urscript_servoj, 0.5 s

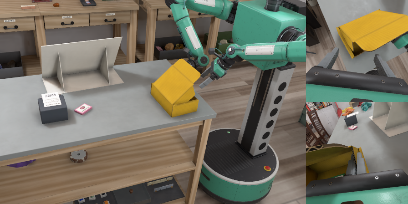R joints 107 11 -141 122 -164 92 -30, 597 -94 968, 96 -8 -28, -11 -99 -12, 2. L joints 122 47 -126 129 70 -39 54, 536 126 1046, 45 -39 -80, -62 -78 3, 90. Torso joints 651. Base. Camera 1440 1205 1823, -42 -72 -56, -88 47 7
servoj([1.8604, 0.1913, -2.4619, 2.1254, -2.8649, 1.6097, -0.5223]) # right
rq_move(250) # right
servoj([2.1252, 0.8130, -2.2072, 2.2455, 1.2141, -0.6877, 0.9415]) # left
rq_move(46) # left
set_torso([0.651])
set_base([0.000, 0.000, 0.0000])

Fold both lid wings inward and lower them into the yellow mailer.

servoj([1.8593, 0.1951, -2.4620, 2.1249, -2.8631, 1.5964, -0.5223]) # right
rq_move(255) # right
servoj([2.0077, 0.6217, -1.9375, 1.8486, 2.0949, -1.0732, -0.0182]) # left
set_base([0.000, 0.000, 0.0003])
